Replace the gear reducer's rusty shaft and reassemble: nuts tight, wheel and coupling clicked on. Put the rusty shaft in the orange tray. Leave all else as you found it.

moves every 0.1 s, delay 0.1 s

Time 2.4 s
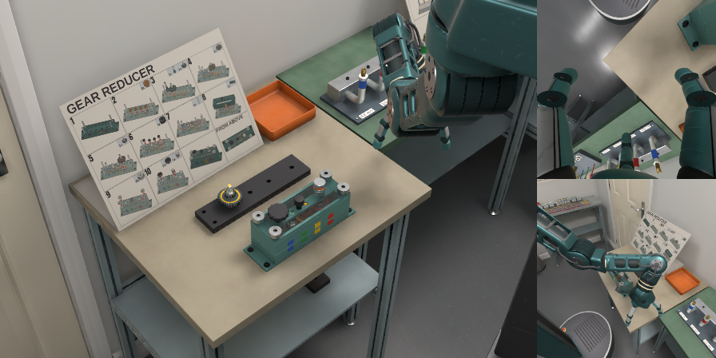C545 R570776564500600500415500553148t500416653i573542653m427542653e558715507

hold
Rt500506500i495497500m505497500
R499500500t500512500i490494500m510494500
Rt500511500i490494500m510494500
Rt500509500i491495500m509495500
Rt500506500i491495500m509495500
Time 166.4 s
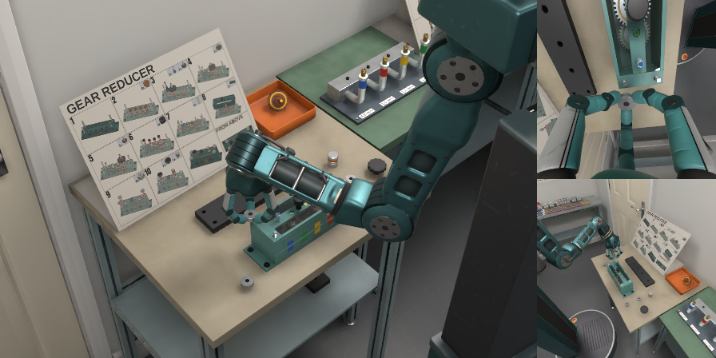C545 R485781509500600500507500400019t500482651i516509650m485509650e547735467

R506506505500497500500
hold
hold
R500500500
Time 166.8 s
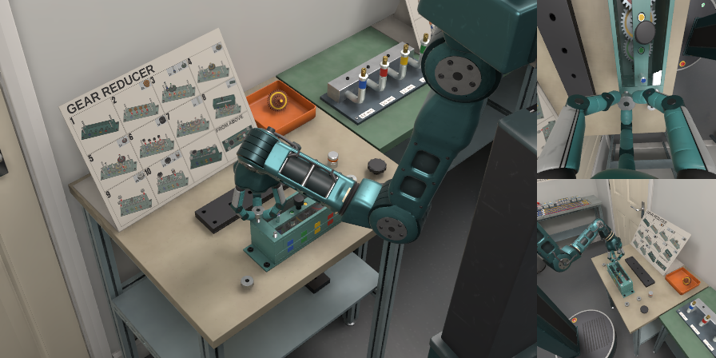C545 R487783511500600500511500401019t500482651i516509650m485509650e549736467

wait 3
R499501499
R499504499
R499506500
R500507500
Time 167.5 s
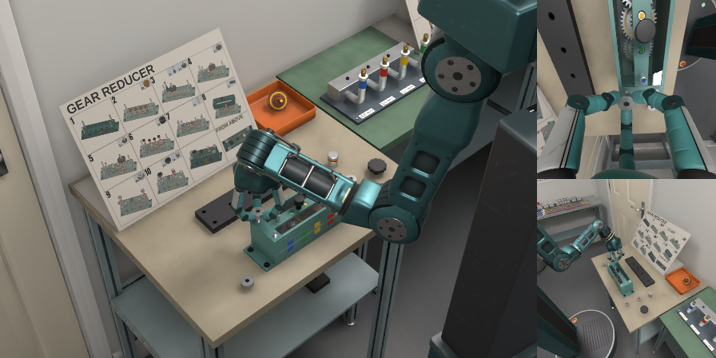C545 R487784511500600500511500401019t500482651i516509650m485509650e549736467

R500506500500503500500
R500503500500522500500
R499501499500543500500
R499501499500552500500
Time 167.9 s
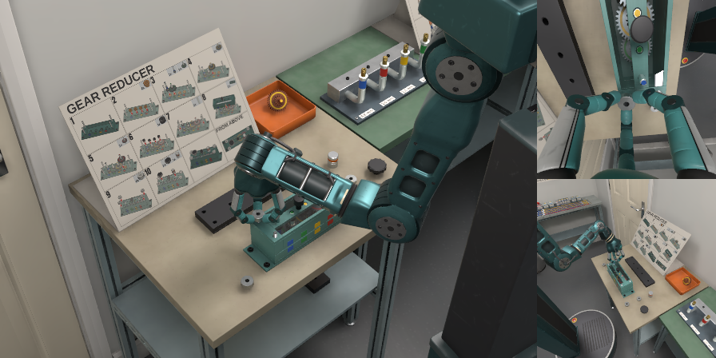C545 R487786511499600500488500401019t500482651i515509650m485509650e544735468

R499501500500550500500
R499501500499532499500
R499501500499512499500
R500501500500502500500
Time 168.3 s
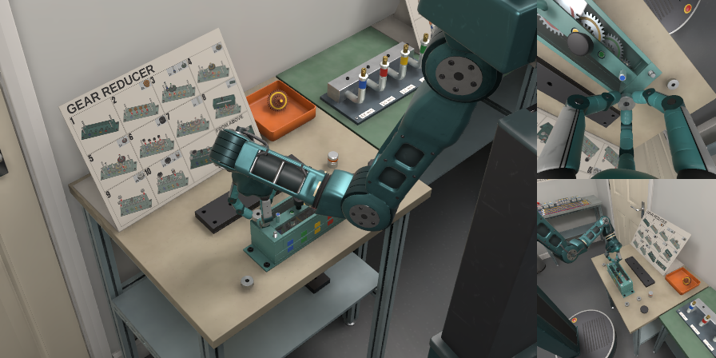C545 R487786511500600500435500424019t500482651i516509650m485509650e536732472

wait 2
Rt500513494i483490490m517491491
Rt500504498i494497497m506497497
Rt500499500i501500500m499500500
Rt500499500
Rt500499500i501501500m499501500
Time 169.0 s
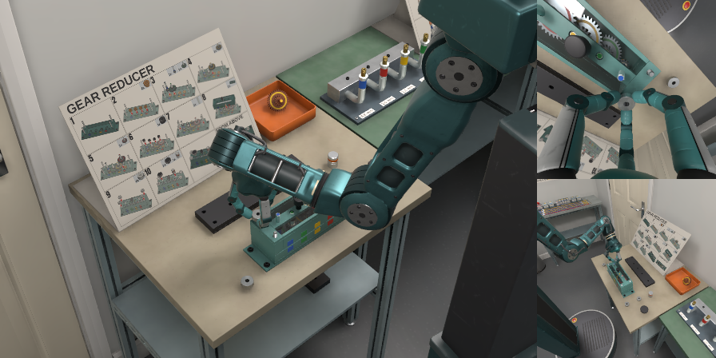C545 R487786511500600501435500424022t500480651i517510651m483510651e536732472

Rt500498500i502501500m498501500
Rt500498500i502501500m498501500
Rt500498500
Rt500498500i502501500m498501500
Rt500497501i503502501m497502501
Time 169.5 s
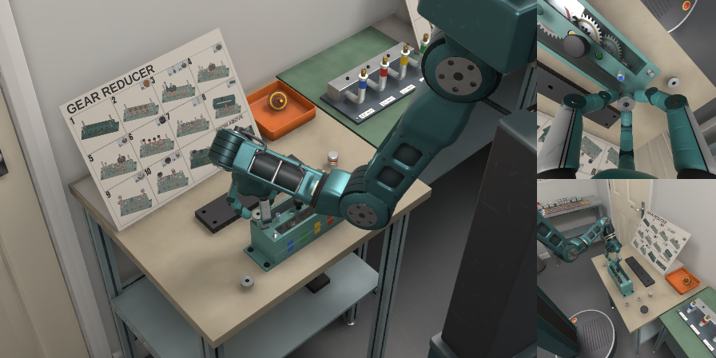C545 R487786511500600500435500424028t500478651i519511651m481511651e537732472

Rt500495501i505503501m495503501
R499500499500496500500t500493501i506504501m493504501
R499500498500492500500i505503501m494503501
R500500497500488500500
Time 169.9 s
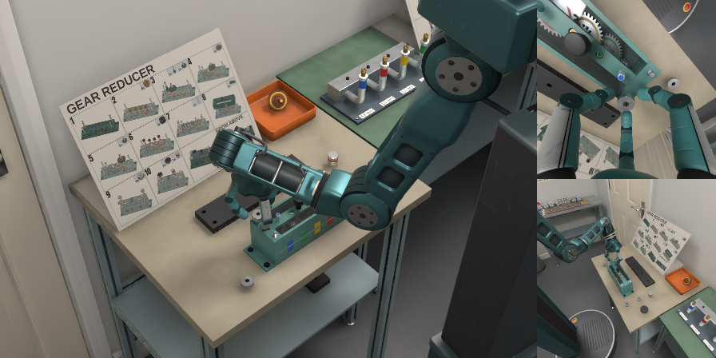C545 R487786511500600500440500420042t500470652i525515652m475515652e537733471

R499500497500486500500t500498500
R499500498500487500500
R500501499500490500500
R500501500500495500500
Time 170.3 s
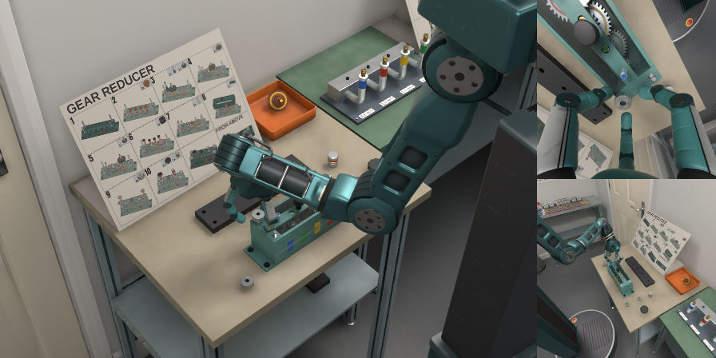C545 R487786510500600500454500411045t500469652i526515652m473515652e540733470

hold
hold
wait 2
R498498495
R497497490
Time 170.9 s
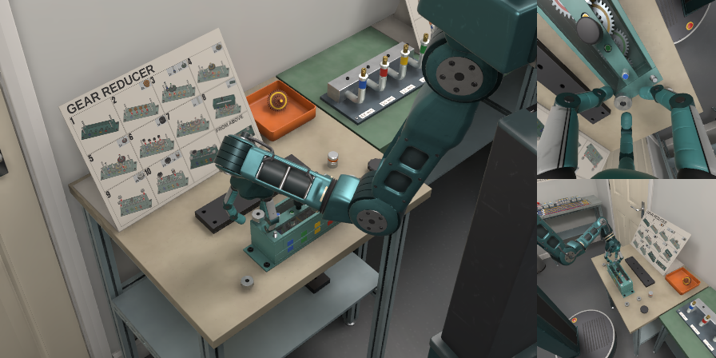C545 R487786509500600500456500410045t500468652i526515652m473515652e540734469

R501498488
R506500486t500502500
R504501482499499500500t500505499
R496501481t500507499
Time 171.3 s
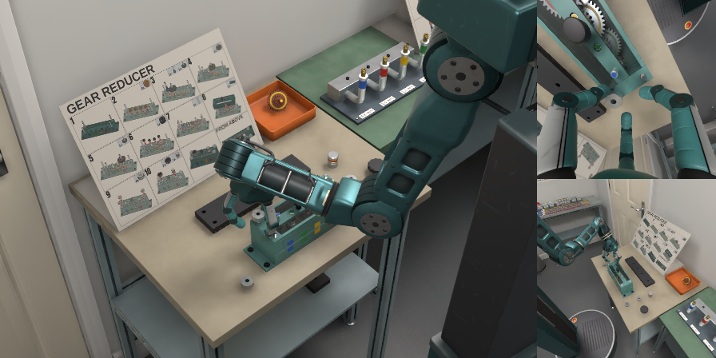C545 R488786505500600501456500410049t500463653i526515652m473515652e543734467

R486500487t500508498
R478500495t500509498
R475500507t500507498
R480500518t500502500
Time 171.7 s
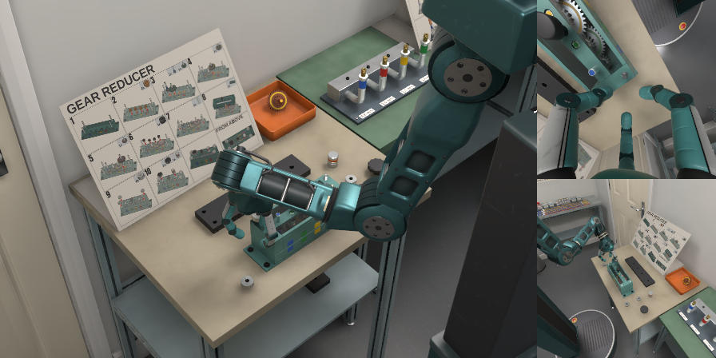C545 R485786499501600500456500410043t500471652i526515652m473515652e540734467

R495501521t500498501
R508500518t500495502
R517500509t500494502
R521501501t500492502
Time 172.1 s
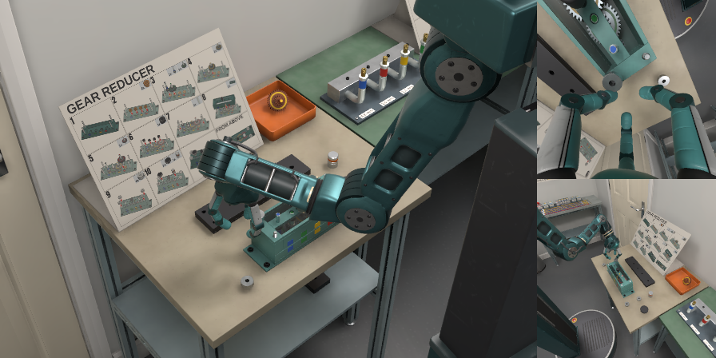C545 R480786507500600500457500410040t500476651i526515652m473515652e536732470

R521502492t500494501
R517502485
R506500481t500503499
R496500481t500505499
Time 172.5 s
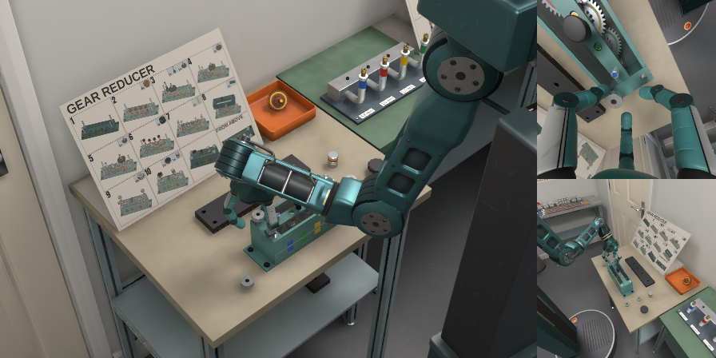C545 R488786504500600500457500410049t500463654i526515652m473515652e543735467

R485500487t500507499
R478500495t500508498
R475500507t500508498
R477499518t500505499
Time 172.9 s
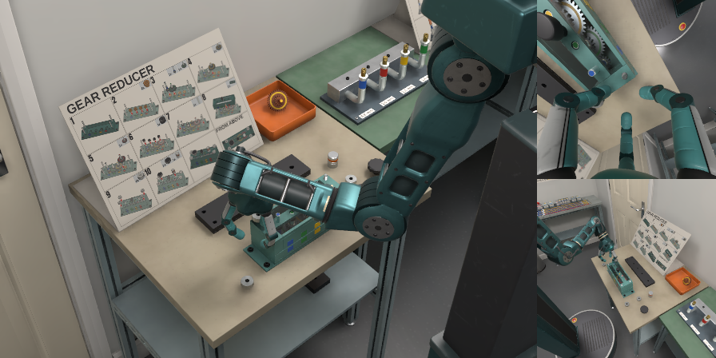C545 R484786499501600500456500410043t500472652i526515652m473515652e537733468

R493501521t500498501
R506502519t500495502
R516501511t500493502
R522500502t500491502
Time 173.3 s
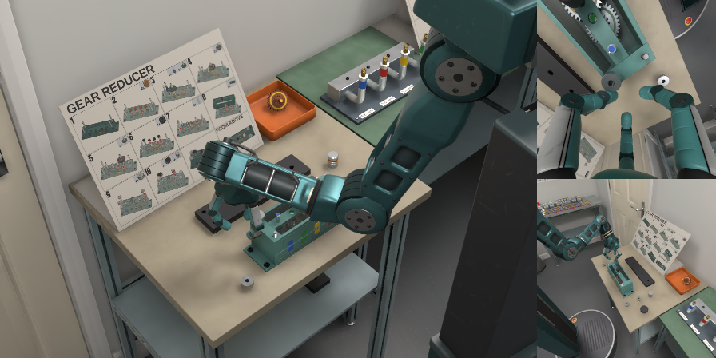C545 R480786507500600500457500410041t500475651i526515652m473515652e537733470

R522501492t500492502
R518502484
R506501481t500503500
R495501482t500505499
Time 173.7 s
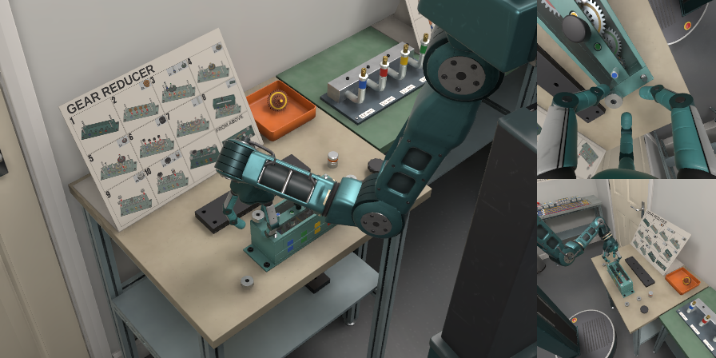C545 R488786504500600500457500410049t500463654i526515652m473515652e543735467

R485500488t500506499
R478500496t500507498
R476499508t500508498
R476499518t500506498
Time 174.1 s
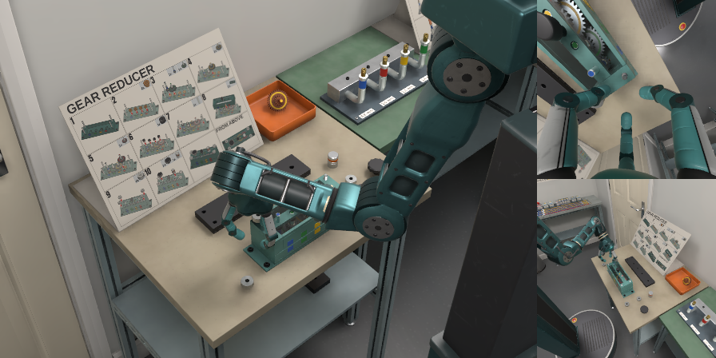C545 R485787499501600499456500410044t500470652i526515652m473515652e538733468

R490501522t500498501
R505502520t500494502
R516501512t500492503
R522501502t500491503
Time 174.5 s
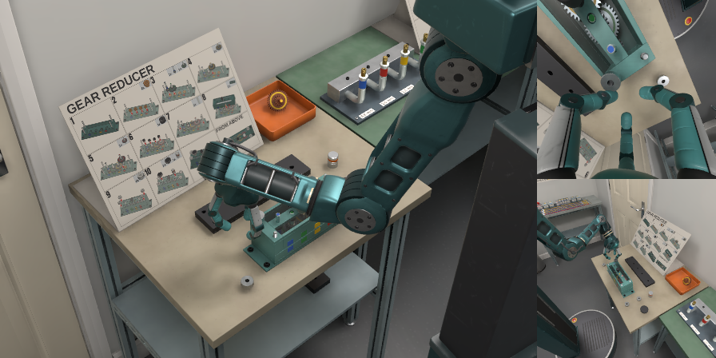C545 R480786506500600500457500410040t500476650i526515652m473515652e536732470

R523501492t500492502
R518501484
R505501482t500502499
R495501483t500504499
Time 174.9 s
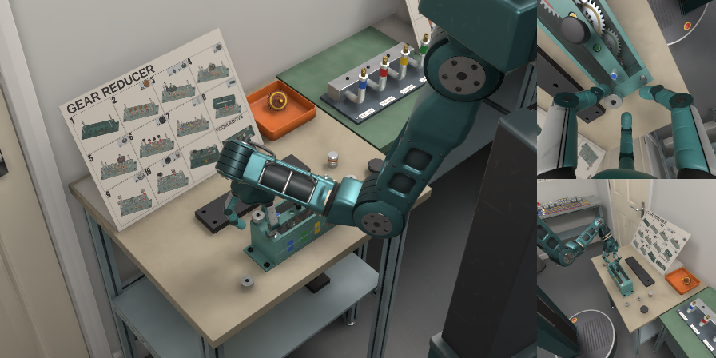C545 R488786504499600500457500410049t500463654i526515652m473515652e543735467

R485501489t500506499
R478500496t500508498
R476499507t500509498
R475499518t500508498
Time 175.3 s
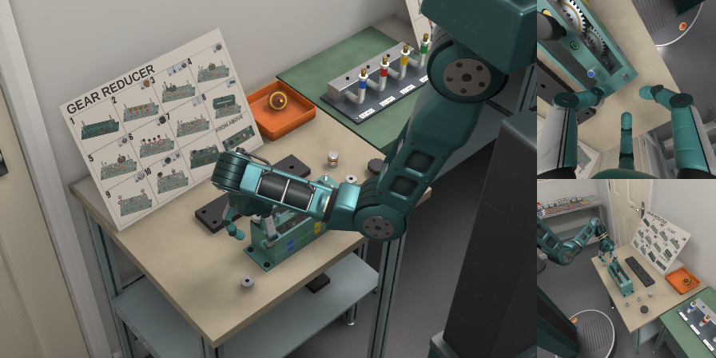C545 R486787499502600499455500411048t500464653i526515652m473515652e540734467

R486499524
R503503521500499500500t500495502
R516502512t500493503
R522500504t500491503
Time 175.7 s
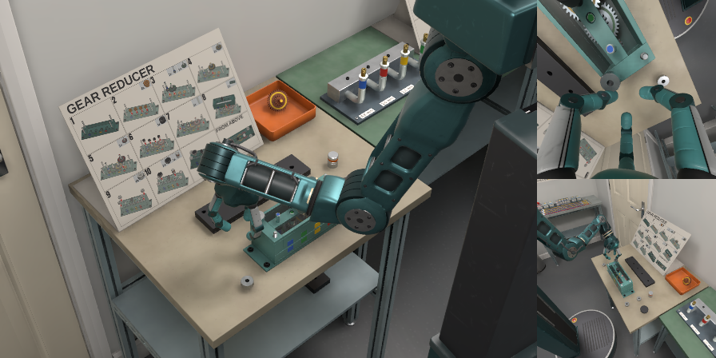C545 R479787506500600500457500410040t500476650i526515652m473515652e536732470

R521499503t500493502
R514499505t500498500
R504499505t500501500
Rt500502499
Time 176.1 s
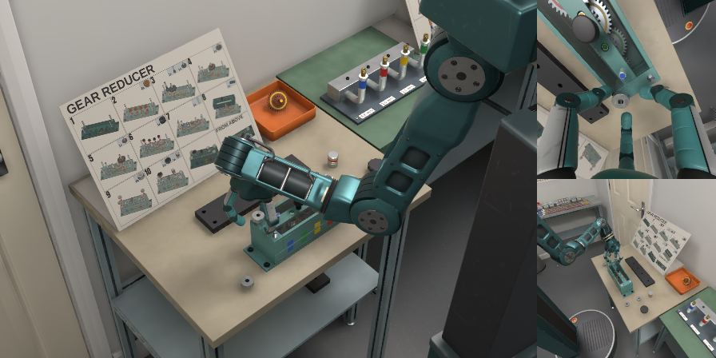C545 R487786509499600500457500410047t500467653i526515652m473515652e540734469

hold
hold
R501499500
hold
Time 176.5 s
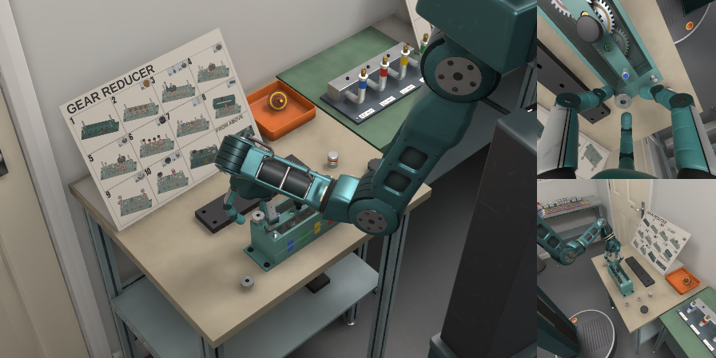C545 R487787510500600500457500410045t500469652i526515652m473515652e540734470

hold
hold
hold
hold
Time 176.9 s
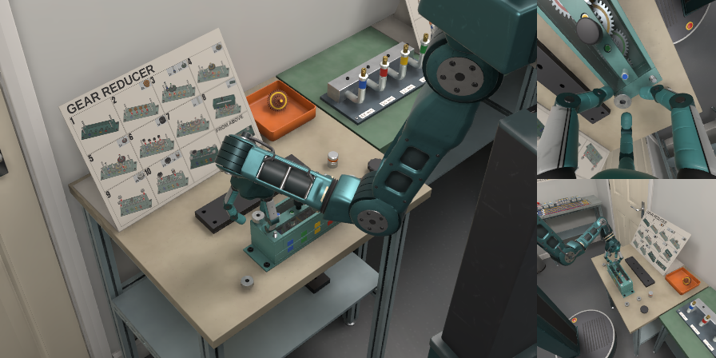C545 R487786510500600500457500410045t500469652i526515652m473515652e540734469

R498501495
R497501490
R501501487
R506501486
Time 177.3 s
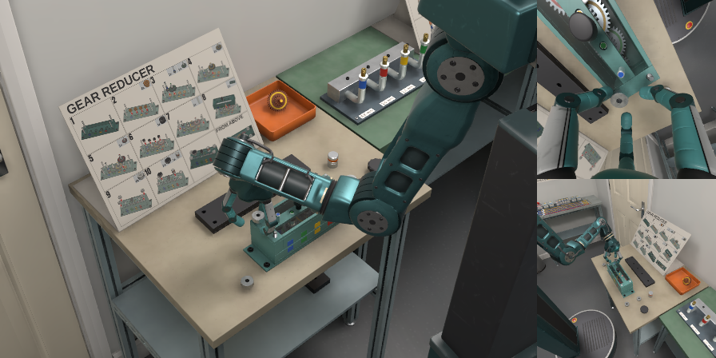C545 R486786507500600501457500410047t500466653i526515652m473515652e541734468

R504501483t500505499
R498499481t500507499
R497493486t500508498
R499486494t500506499i498499500m502499500
